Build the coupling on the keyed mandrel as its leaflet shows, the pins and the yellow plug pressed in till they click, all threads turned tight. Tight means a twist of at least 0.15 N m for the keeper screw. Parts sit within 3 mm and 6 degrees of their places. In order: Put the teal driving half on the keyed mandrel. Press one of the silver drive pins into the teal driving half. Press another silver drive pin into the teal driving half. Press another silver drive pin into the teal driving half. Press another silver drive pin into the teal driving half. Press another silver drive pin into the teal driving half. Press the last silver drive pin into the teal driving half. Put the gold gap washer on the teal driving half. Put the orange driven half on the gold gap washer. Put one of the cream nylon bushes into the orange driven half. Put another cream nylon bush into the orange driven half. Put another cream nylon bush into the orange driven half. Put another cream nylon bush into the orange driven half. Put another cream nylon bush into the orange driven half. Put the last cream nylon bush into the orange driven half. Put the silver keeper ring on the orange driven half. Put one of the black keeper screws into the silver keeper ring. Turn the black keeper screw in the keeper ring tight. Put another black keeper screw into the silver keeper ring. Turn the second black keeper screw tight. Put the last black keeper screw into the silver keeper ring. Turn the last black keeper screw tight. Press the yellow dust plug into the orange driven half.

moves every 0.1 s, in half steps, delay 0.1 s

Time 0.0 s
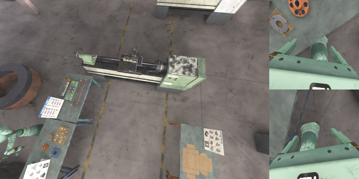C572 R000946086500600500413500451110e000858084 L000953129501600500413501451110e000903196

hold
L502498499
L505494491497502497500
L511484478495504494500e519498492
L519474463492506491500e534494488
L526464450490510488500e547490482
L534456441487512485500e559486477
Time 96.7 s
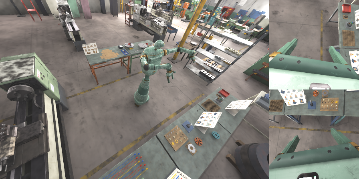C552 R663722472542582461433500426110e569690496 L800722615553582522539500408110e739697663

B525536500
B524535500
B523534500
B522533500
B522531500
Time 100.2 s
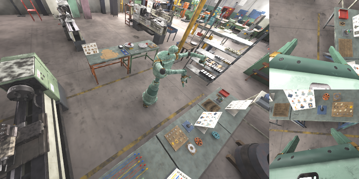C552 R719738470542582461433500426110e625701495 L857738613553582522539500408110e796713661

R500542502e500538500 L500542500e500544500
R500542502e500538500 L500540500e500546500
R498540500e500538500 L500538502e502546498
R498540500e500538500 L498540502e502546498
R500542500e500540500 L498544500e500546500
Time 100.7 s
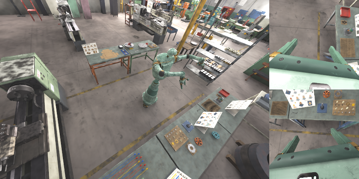C552 R719750470542582461433500426110e625711495 L857749613553582522539500408110e796726661

R500544500e500544498 L500546500e502548498
R500542500e500540498 L500542500e502546498
R498540500e500536498 L500538500e502542498
R498534500e500534500 L498534500e502538498
R498538500e500538498 L498538500e502542498
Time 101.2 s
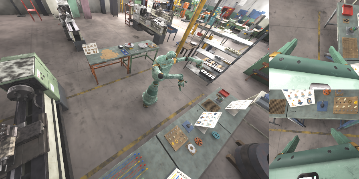C552 R719762470542582461433500426110e625724494 L857762613553582523539500408110e796740661

R500540502e502538498 L500540500e502544498
R500538500e500536498 L500538500e502542498
R500538500e500536498 L500538502e502542500
R500538502e500536498 L498538502e502542500
R498538502e500538498 L498540500e502544498
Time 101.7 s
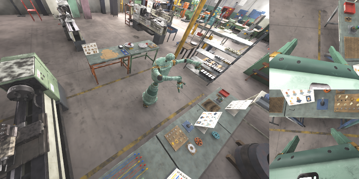C552 R720772470542582461433500426110e625732494 L857772613553582523539500408110e797750661

R498542500e500542496 L500542500e502546498
R500542500e500542496 L500542500e502546498
R500542500e500540496 L500542500e502546498
R498544500e500540496 L500544502e502548500
R498544500e500542496 L498544502e502548500
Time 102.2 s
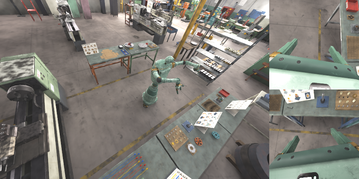C552 R719784470542582461433500426110e624745493 L857784613553582523539500408110e797764660

R500542502e500542494 L498542500e502550498
R500536502e500536496 L500536500e502546496
R498530500e500532496 L500532502e502544496
R498522500e500526498 L498522502e502536496
R498512502e498512500 L498514502e502520498
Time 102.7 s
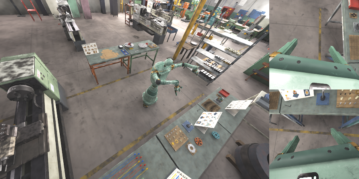C552 R719794470542582461433500426110e624754492 L857794613553582523539500408110e798776660

Re500504500 Le500508498
hold
hold
hold
R494506504508512496500 L486504495506512506500
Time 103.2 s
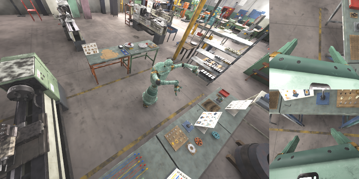C552 R719794470542582461433500426110e624755492 L857794613553582523539500408110e798777660

R486510507516526493500 L473506489513526513500
R477514511527544487500 L457508484521542519500
R471518513535556484500 L443512479525552525500
R469520512537562484500 L437514475527560527500
R467520514537566486500 L437514475529564527500
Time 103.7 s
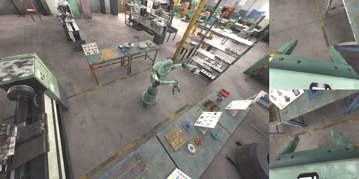C552 R714798472538586466412521457110e622757491 L847797609546586519504519402110e798777660

R467522514535568486500 L435514475527564527500
R469522514535568488500 L435514475525564527500
R469520514533568488500 L435514475523566525500
R467520514533570490500 L435514475521568525500e500494494
R467520514530570492500e492506500 L435514475519568525500e500488496
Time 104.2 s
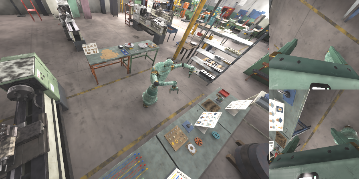C552 R706803476529592473410536526110e619761490 L830800602536592515442534426110e798777659

R467520516528570491500e488518497 L435514475517568525500e498490494
R467522516526572493500 L435514475515568525500e500494492
R467522514526572493500 L435514473513570523500e503496490
R469518514526572495500 L435512473511570521500
R469520516524574497500 L435512475509570520500
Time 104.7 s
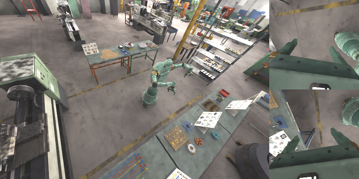C552 R696810480519597483457524587110e614767489 L811805594522597509403523489110e799775657

R469520514522574499500 L435514475507570520500
R467520514520574499500 L435514475505572518500
R467520514518574501500 L435512475505572518500
R467520516518576503500 L435512477503572518500
R467520516518576503500 L437512477499570516500
